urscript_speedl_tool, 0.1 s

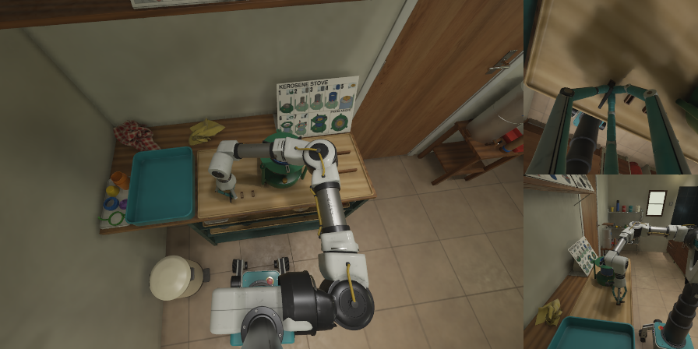R -151 1008 388, 0 100 0, 99 0 14, 1, tips 0 -9 199, 5 4 198, -4 4 198. Base. Camera 1044, 0 90 44, 100 0 0

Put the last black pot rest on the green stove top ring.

speedl(in_tool([0.000, 0.000, -0.050, 0.00, 0.00, 0.00]), a=5)
rq_move(238)
set_thumb([0.000, 0.000, 0.000])
set_index([0.000, 0.000, 0.000])
set_middle([0.000, 0.000, 0.000])
set_base([0.000, 0.000, 0.00])
